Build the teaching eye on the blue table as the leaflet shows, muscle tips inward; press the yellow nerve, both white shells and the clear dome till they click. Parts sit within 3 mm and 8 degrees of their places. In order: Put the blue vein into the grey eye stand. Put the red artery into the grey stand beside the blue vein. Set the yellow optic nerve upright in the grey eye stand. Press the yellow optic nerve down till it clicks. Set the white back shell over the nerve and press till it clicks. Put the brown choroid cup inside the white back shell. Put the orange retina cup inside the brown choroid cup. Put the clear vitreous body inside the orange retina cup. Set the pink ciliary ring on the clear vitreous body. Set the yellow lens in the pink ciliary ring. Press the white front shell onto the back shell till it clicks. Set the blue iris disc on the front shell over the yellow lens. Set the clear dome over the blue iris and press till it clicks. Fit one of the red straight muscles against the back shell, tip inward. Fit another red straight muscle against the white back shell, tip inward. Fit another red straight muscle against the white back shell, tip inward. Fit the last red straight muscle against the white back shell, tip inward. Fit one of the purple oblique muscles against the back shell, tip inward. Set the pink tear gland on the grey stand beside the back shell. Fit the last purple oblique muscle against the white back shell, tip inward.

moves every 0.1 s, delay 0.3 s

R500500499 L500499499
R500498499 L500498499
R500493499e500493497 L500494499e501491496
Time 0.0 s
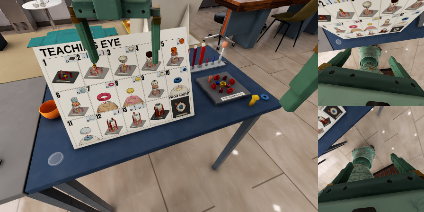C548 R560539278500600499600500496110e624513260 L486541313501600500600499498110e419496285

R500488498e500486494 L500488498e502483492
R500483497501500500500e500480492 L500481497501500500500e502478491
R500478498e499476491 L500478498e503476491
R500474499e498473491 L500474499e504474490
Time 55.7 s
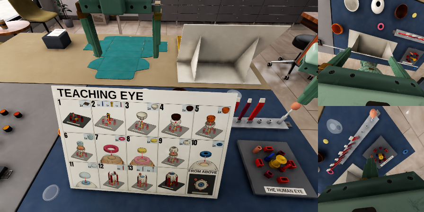C548 R593570311501600500580499440000e633530253 L486541319501600500600499498110e422493285

L485513513
L479524521500499500500
L476531524500498500500
L475535525500498500500
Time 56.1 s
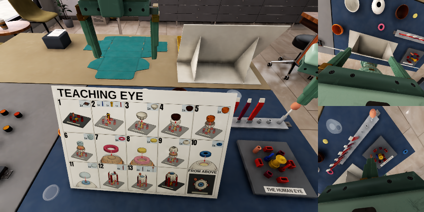C548 R593570311501600500580499440000e633530253 L484543321500600500600500498110e422493285

L475536525500498500500
L475537525500498500500
L476537525501497500500
L476537524501497500500
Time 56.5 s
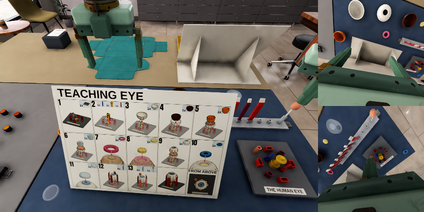C548 R593570311501600500580499440000e633530253 L475556331501600499600499500110e416502289

L476537524501497500500
L476537524500497500500
L476538524
L477538524501498500500
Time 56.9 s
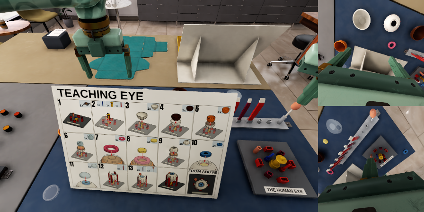C548 R593570311501600500580499440000e633530253 L464572342501600500600499504110e411514292

L477538523501498500500
L479537521501498500500
L482533519
L489525512501499501500
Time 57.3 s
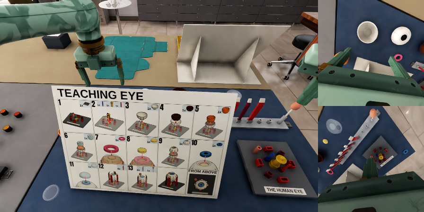C548 R593570311501600500580499440000e633530253 L454589353501600499600499508110e410525295

L495518505
L499510502
L500505501
hold
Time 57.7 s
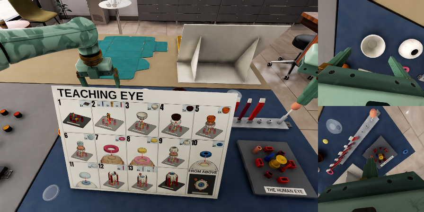C548 R593570311501600500580499440000e633530253 L448602360500600500600500509110e412535297

hold
hold
hold
hold
hold
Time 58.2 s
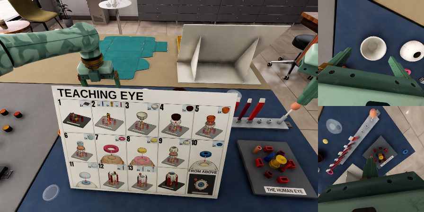C548 R593570311501600500580499440000e633530253 L447604360500600500600500510110e412537298

L500499499
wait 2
L502506503
L504513507
L504516506
L501514502500500501500
L500512500
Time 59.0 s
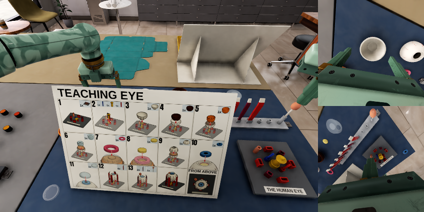C548 R593570311501600500580499440000e633530253 L448606361500600500600500509110e413538298

L500509499500500500500
L500505499
L500503500
hold
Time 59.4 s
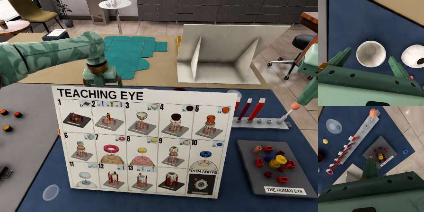C548 R593570311501600500580499440000e633530253 L449612362500600500600501510110e416542299

hold
L500499499
hold
hold
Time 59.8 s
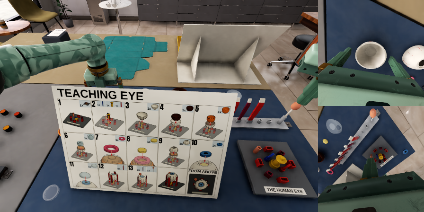C548 R593570311501600500580499440000e633530253 L449613362500600500600500509110e417543299

L500499500500500500462
hold
hold
hold
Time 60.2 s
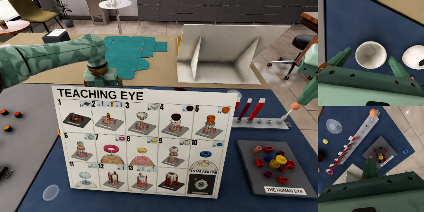C548 R593570311501600500580499440000e633530253 L449613362500600500600500509110e416543299

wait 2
L500498499
L500490499
L499479500
L500468500e498480499
L500462500
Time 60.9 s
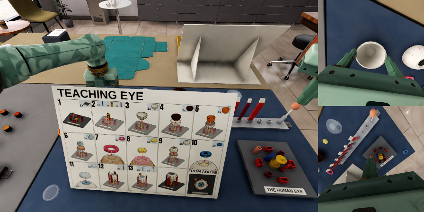C548 R593570311501600500580499440000e633530253 L449612362500600500600500509082e416542299

L500466499
L500475499
L500486500
hold
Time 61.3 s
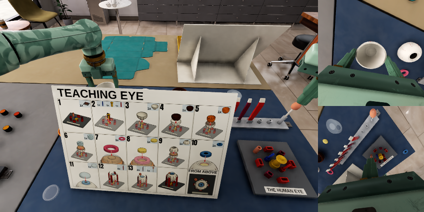C548 R593570311501600500580499440000e633530253 L449601362500600500600500509082e415535299

L500499499
hold
hold
hold
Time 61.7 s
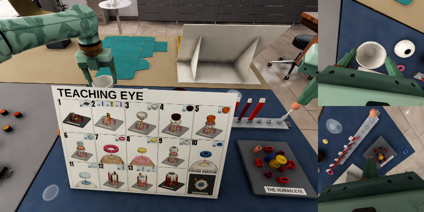C548 R593570311501600500580499440000e633530253 L449594362500600500600500509082e415532298

B500494500
B500485499
B500474499
B500465499
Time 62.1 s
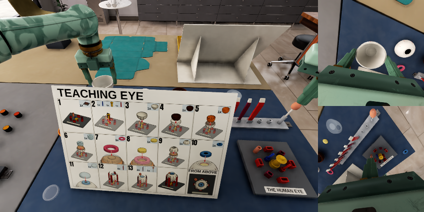C548 R593570310501600500580499440000e634530253 L449594362500600500600500509082e416532298

B500456499
B499450499
B499445499
B500443499
